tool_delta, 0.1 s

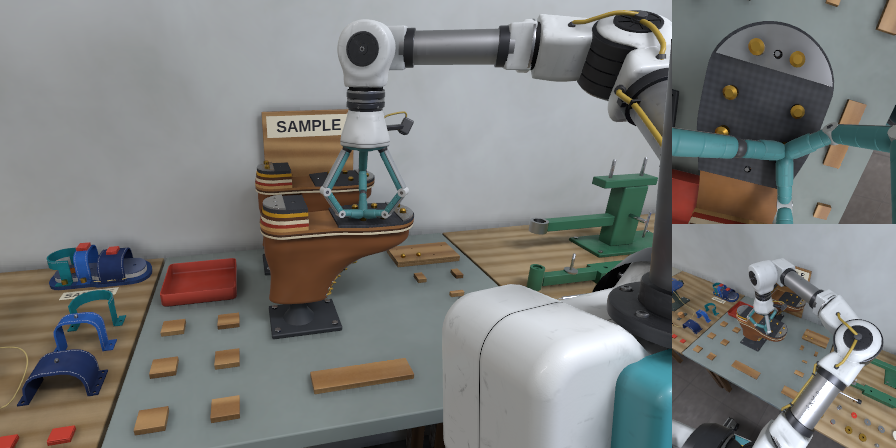R 46 291 690, 0 100 1, -3 1 -100, 0, tips 0 -5 166, 5 3 166, -6 4 166. Base. Camera 485, 0 38 93, 100 0 0

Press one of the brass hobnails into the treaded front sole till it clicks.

R505483487500501500511t500491501i506503501m494503501
